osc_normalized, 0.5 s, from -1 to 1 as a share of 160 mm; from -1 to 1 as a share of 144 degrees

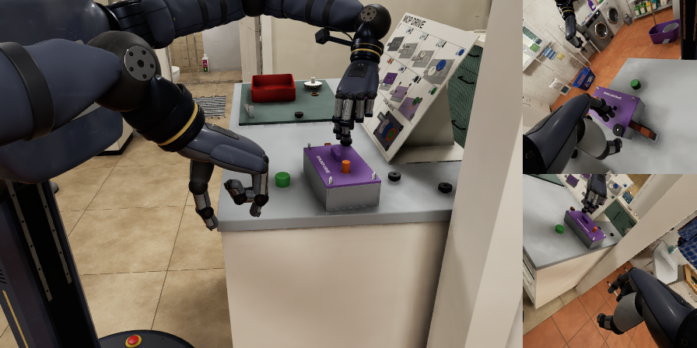R 452 -107 1006, 0 0 -100, 69 72 0, 27, tips 15 17 124, 15 75 125, 6 43 74, -10 41 66, -21 39 59. L 518 315 971, 0 0 -100, 8 100 0, 40, tips 15 -19 124, 24 -75 126, 6 -74 125, -10 -41 66, -22 -39 60. Base. Camera 655 -511 1286, -34 83 -45, 93 35 -4

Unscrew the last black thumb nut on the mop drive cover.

[0.000, 0.000, 0.000, 0.000, 0.000, 0.000, 0.45, 0.000, 0.000, 0.000, 0.000, 0.000, 0.000, 0.000, 0.000, 0.000, 0.000, 0.000, 0.000, 0.000, 0.000, 0.000, -0.007, 0.009, -0.060, 0.000, 0.000, 0.000, 0.38, -0.001, -0.031, 0.000, 0.000, 0.047, -0.006, 0.000, 0.034, 0.000, 0.000, 0.000, 0.000, 0.000, 0.000, 0.000, 0.000, 0.000, 0.000]
